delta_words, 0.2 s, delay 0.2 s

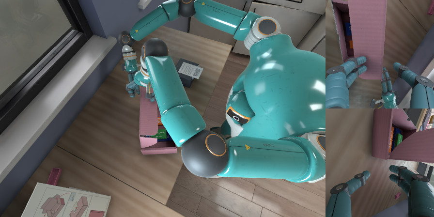R -161 722 487, 10 72 -69, 16 -70 -70, 43, tips 0 -31 145, 12 29 146, -12 30 147. L -102 588 371, -28 96 0, -96 -28 -2, 60, tips 0 39 145, 12 -38 146, -12 -38 147. Base. Camera 824, -4 88 47, 100 4 0

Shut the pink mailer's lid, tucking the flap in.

R right 3 down 47 near 71 tipaway 1 cw 1 tipright 2 open 1t500500500i500500500m500499500 L down 1 near 1 tipaway 0 open 1t500501500i500500500m500500500 B500500500
